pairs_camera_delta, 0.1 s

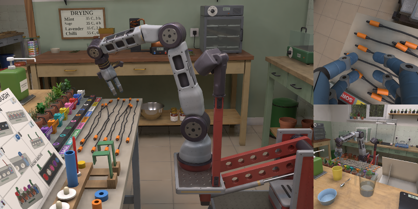R -210 -76 1651, 31 75 58, 39 46 -80, 24, tips 18 -20 147, 18 20 147, -18 20 147, -18 -20 147. Base. Camera 1295, -2 -95 -30

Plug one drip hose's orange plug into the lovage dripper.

position x=+5 y=-5 z=+11 rotation rx=+4.1 ry=-16.5 rz=-6.2 grip=+1 index index_x=+0 index_y=+0 index_z=+0 middle middle_x=+0 middle_y=+1 middle_z=-1 ring ring_x=+0 ring_y=+0 ring_z=+0 | base forward=+0 left=+0 turn_left=+0.0
